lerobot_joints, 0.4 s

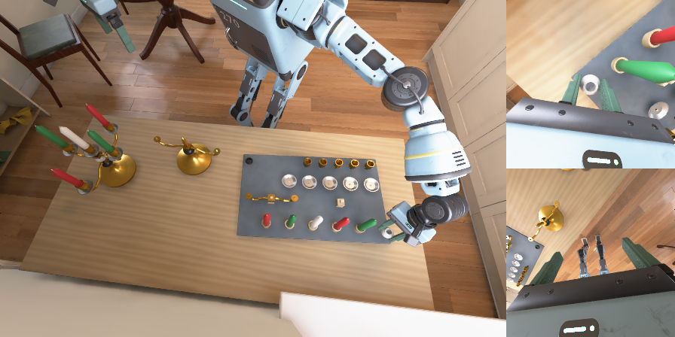R joints 125 21 -71 85 -79 114 -111, 490 -93 404, 0 0 -100, 0 -100 0, 110. L joints 70 87 -84 37 134 -63 -73, 283 823 62, 25 -6 -97, -19 -98 2, 35. Torso joints 443. Base. Camera 659 614 837, -29 -31 -91, -69 72 -3
{"right_j1.pos": 125.4, "right_j2.pos": 20.6, "right_j3.pos": -70.8, "right_j4.pos": 85.3, "right_j5.pos": -78.8, "right_j6.pos": 114.1, "right_j7.pos": -110.8, "right_grip.pos": 100, "left_j1.pos": 70.0, "left_j2.pos": 86.8, "left_j3.pos": -83.8, "left_j4.pos": 37.3, "left_j5.pos": 134.4, "left_j6.pos": -63.0, "left_j7.pos": -72.8, "left_grip.pos": 32, "t1.pos": 443.2, "forward.pos": 0.0, "left.pos": 0.0, "turn_left.pos": 0.0}

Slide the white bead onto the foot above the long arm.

{"right_j1.pos": 125.3, "right_j2.pos": 20.6, "right_j3.pos": -70.9, "right_j4.pos": 85.3, "right_j5.pos": -78.8, "right_j6.pos": 114.1, "right_j7.pos": -110.9, "right_grip.pos": 100, "left_j1.pos": 78.0, "left_j2.pos": 95.2, "left_j3.pos": -71.9, "left_j4.pos": 47.5, "left_j5.pos": 117.2, "left_j6.pos": -74.9, "left_j7.pos": -67.2, "left_grip.pos": 27, "t1.pos": 443.3, "forward.pos": 0.1, "left.pos": 0.0, "turn_left.pos": 0.0}
